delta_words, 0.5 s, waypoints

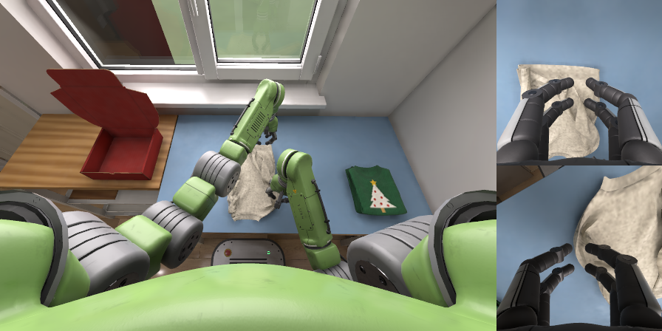R 123 675 230, 0 100 2, -92 -1 38, 18, tips 19 -17 146, 18 17 146, -18 17 146, -18 -16 146. L 66 654 478, -1 100 4, 100 1 0, 17, tips 19 17 147, 18 -16 146, -18 -16 146, -18 16 146. Base. Head 0 62. Camera 745, 0 88 47, 100 0 0

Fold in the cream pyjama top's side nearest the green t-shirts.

R left 6 down 15 near 4 tipnear 1 cw 1 open 2t500499500i500502500m500501500r500499500 L right 36 down 40 away 1 tipnear 2 tipright 1 open 1t500500500i500499500m500499500r500501500 B500500500
